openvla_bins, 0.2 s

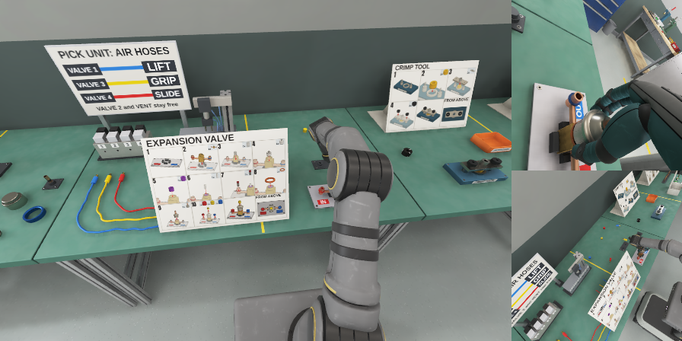R 294 43 768, 1 69 73, 83 40 -39, 44, tips 13 11 105, 18 67 105, 4 67 105. Base. Camera 656, 0 -69 -72

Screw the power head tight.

128 127 128 128 73 70 139 128 128 128 128 128 128 128 128 128 128 128 128
